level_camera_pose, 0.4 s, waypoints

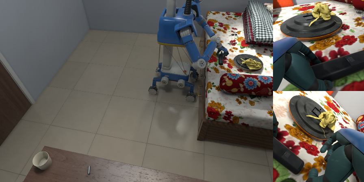R 828 1319 1683, 0 100 0, 96 0 -27, 27, tips 17 18 106, 16 76 107, 6 44 74. L 880 1415 1796, -16 80 -58, -96 0 27, 27, tips 15 -17 124, 15 -73 125, 6 -45 63. Base. Camera 1429, -5 73 68, 100 6 0
R707830671500600500596500473027t500500500i500500500m500500500 L720854699484580442404500527027t500500500i500500500m500500500 B500500500

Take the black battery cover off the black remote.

L720855699484580442404500527012t501482496i502517496
